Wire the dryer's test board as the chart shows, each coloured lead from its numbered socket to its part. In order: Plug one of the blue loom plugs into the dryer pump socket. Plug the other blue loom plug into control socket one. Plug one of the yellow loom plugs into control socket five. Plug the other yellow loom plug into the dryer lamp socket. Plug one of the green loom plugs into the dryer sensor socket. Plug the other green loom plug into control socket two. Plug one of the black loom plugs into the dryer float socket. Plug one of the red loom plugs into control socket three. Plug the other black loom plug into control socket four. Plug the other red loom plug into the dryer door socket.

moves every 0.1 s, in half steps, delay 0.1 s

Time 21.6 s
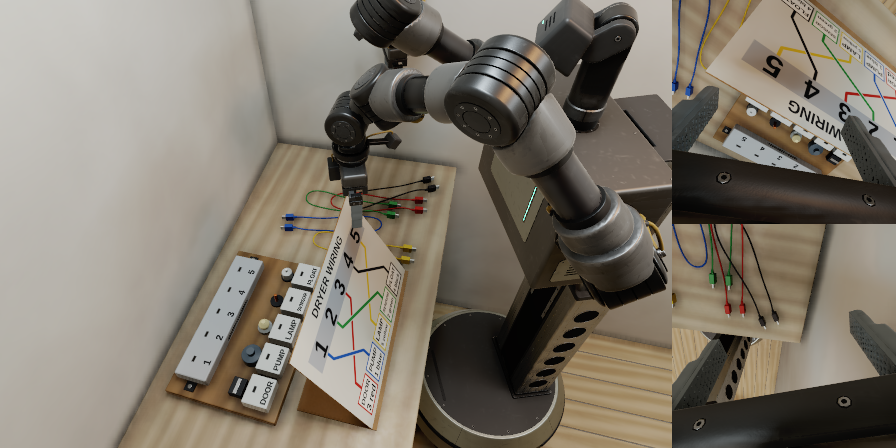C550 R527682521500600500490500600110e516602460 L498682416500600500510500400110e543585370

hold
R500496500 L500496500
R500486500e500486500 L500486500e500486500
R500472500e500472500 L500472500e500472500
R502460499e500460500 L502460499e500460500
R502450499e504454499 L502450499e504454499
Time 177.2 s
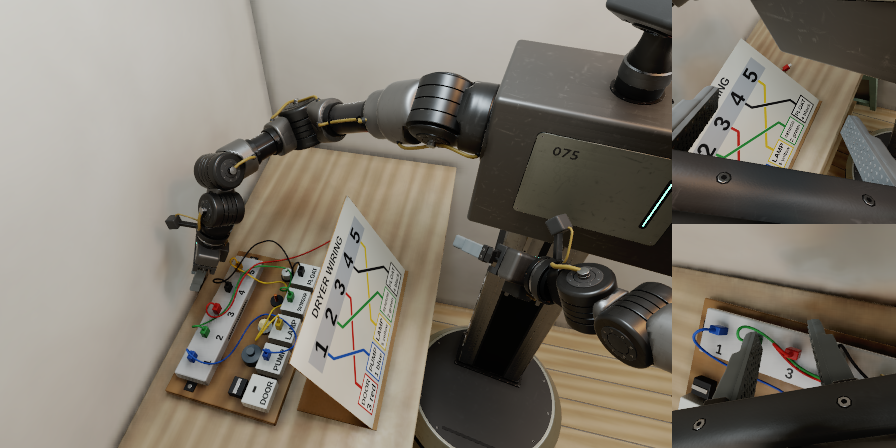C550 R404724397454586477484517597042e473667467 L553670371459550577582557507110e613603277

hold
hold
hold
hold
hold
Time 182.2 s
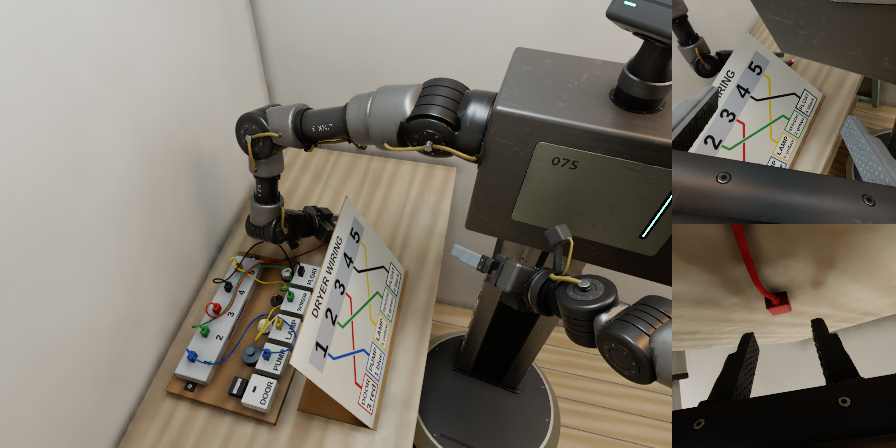C550 R492758465564560548439500579042e454655446 L552670369459550576582557507110e612603271

R503532503
R503516503
hold
hold
R500500500500500500460
R500500500500500500460
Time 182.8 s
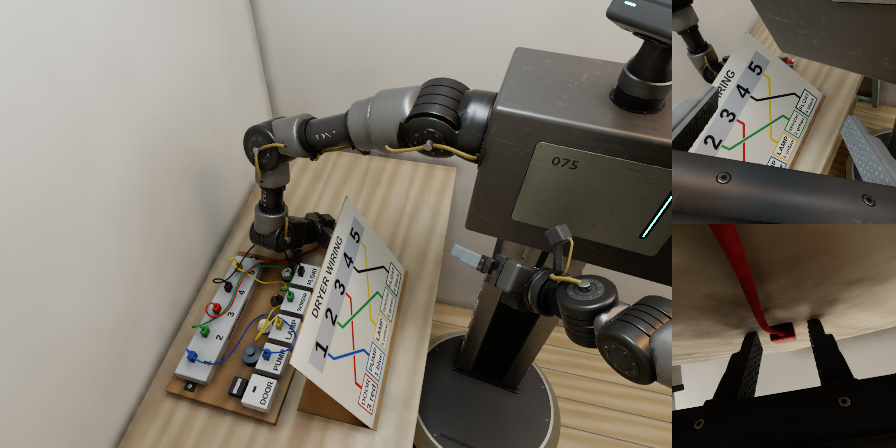C550 R493763465563560550438500578042e457663445 L552670369459550576582557507110e612603271

R500500500500500500460
R500500500500500500460
hold
hold
hold
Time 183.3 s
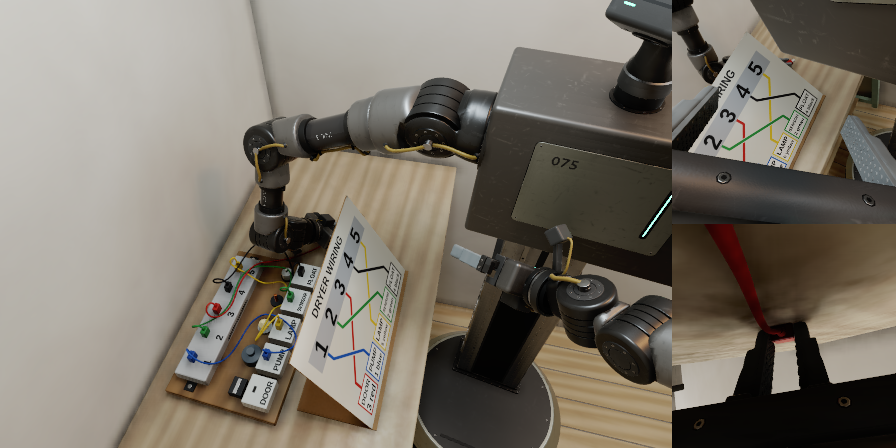C550 R492763465563560550438500578019e457663444 L552670369459550576582557507110e612603271

R500484500
R498464499
R497448497
R497444497
R498460496
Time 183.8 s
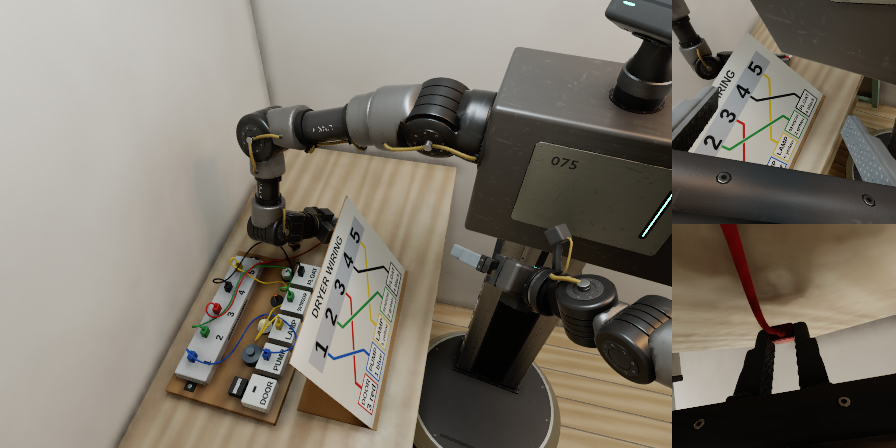C550 R492755465563560550438500578019e455656446 L552670369459550576582557507110e612603271

hold
R500498500
hold
hold
hold
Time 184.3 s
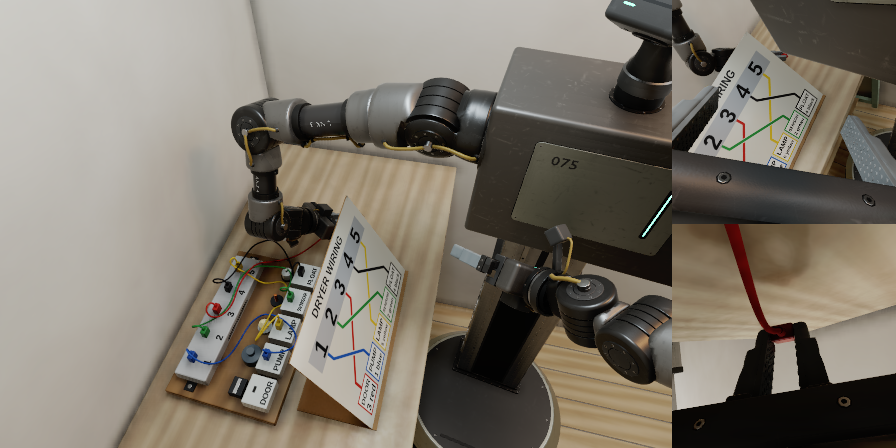C550 R492752465563560550438500579019e453652446 L552670369459550576582557507110e612603271

R486482485490496505500
R469462468482490508500
R455442451474484512500
R449432443467480511500
R446424437462478507500
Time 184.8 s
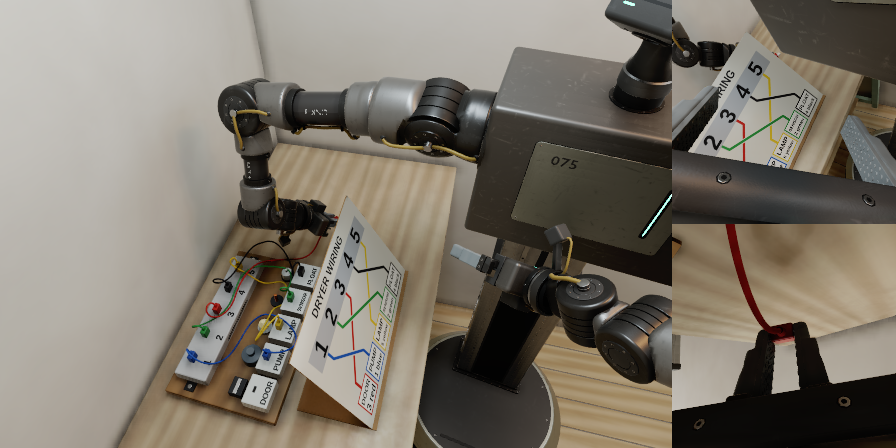C550 R485744457554570546431506572019e449639445 L552670369459550576582557507110e612603271

R444422433461478506500
R444424430461478506500
R442426426459476504500
R443428422459476507500
R446432419460478510500
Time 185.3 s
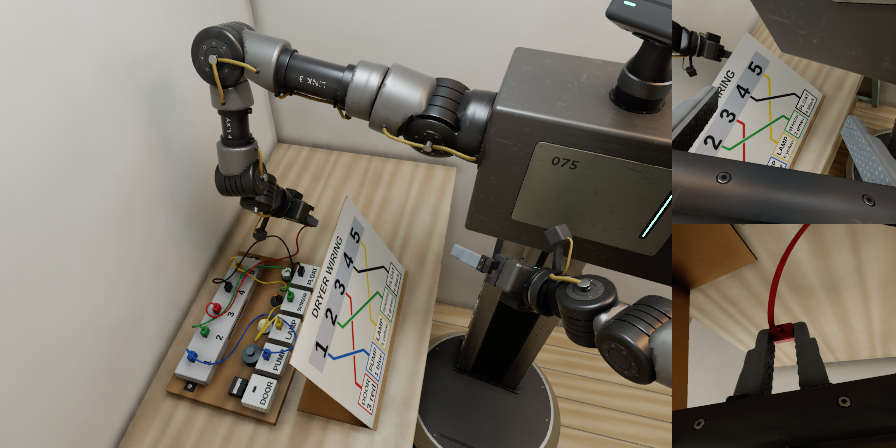C550 R470724440542586528417524550019e447607439 L552670369459550576582557507110e612603271

R447436414460480513500
R448438410460482516500
R449440406459484520500
R449444403458486521500
R449446400458490524500
